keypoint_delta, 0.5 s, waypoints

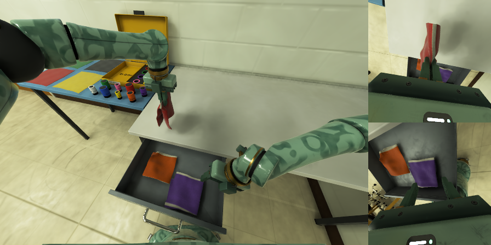R 100 467 130, -32 94 9, 91 33 -25, 60. L -87 337 412, 0 100 0, 97 0 -26, 4. Base. Head 0 49. Camera 1299, 0 75 66, 100 0 0

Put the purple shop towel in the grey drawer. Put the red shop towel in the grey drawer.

R500500501 L500500501496500500505500498 B475507500 E500500
